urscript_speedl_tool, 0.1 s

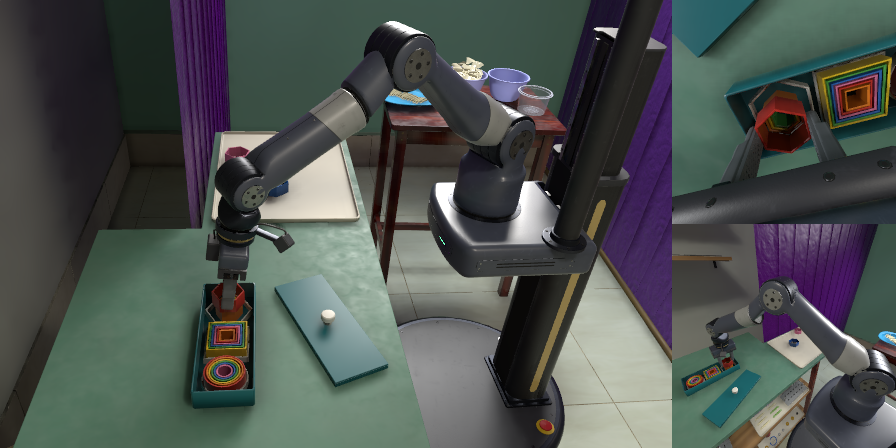R -151 696 801, -14 99 -1, 11 0 -99, 49. Base. Camera 754, 3 56 83, 100 -6 0

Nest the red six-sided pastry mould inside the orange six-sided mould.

speedl(in_tool([0.003, -0.001, 0.021, 0.00, 0.00, 0.00]), a=5)
rq_move(162)
set_base([0.000, 0.000, 0.00])
